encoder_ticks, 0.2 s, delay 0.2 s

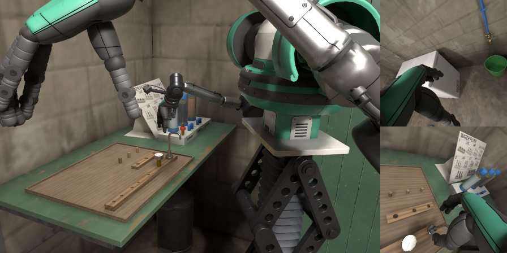R joints -19 30 9 132 -6 -106 83, 314 -404 177, 8 1 -100, 18 -98 0, 51, tips 15 13 124, 23 79 126, 7 80 125, -10 40 66, -21 40 59. L joints 21 70 16 112 72 -96 15, 418 426 462, 0 0 -100, -100 0 0, 96, tips 15 12 123, 21 -106 124, 4 -106 125, -13 -107 122, -28 -104 102. Torso joints 432. Base. Camera 332 748 542, -11 -95 -30, -99 11 1
1834,2384,2149,3556,1981,841,2988,51,15,13,124,23,79,126,7,80,125,-10,40,66,-21,40,59,2291,2844,2228,3317,2864,955,2219,96,15,12,123,21,-106,124,4,-106,125,-13,-107,122,-28,-104,102,432,0,0,2048

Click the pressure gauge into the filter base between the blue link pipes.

1843,2349,2010,3484,1898,944,3041,52,15,13,124,23,80,126,7,80,125,-10,40,66,-22,40,59,2290,2844,2229,3317,2864,955,2219,96,15,12,123,21,-106,124,4,-106,125,-13,-107,122,-28,-104,102,432,0,0,2048
